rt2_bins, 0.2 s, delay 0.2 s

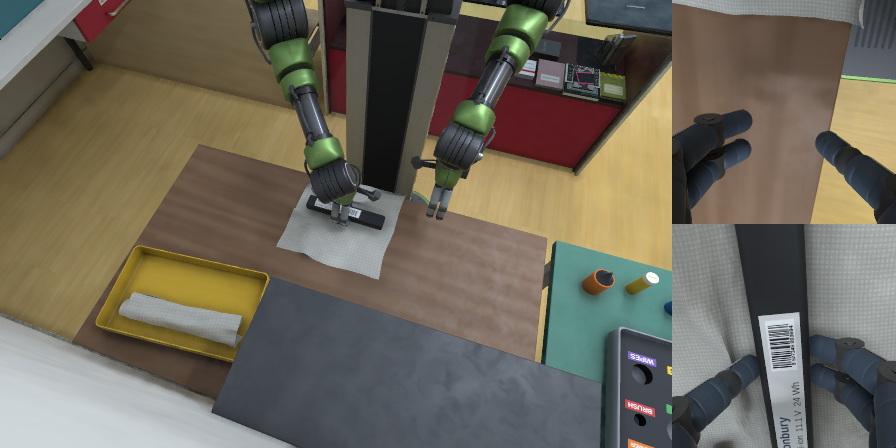R 262 -28 21, 0 0 -100, 100 -5 0, 32, tips 0 -24 145, 12 25 147, -12 24 147. L 208 188 62, 24 0 -97, -97 4 -24, 45, tips 0 31 146, 12 -31 147, -12 -31 147. Base. Camera 763 120 902, -45 -16 -88, -29 96 -2

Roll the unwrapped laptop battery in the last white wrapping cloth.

0 128 128 128 128 128 128 166 128 124 128 128 131 128 128 131 128 128 128 128 128 128 128 164 128 128 128 128 128 128 128 128 128 128 128 128
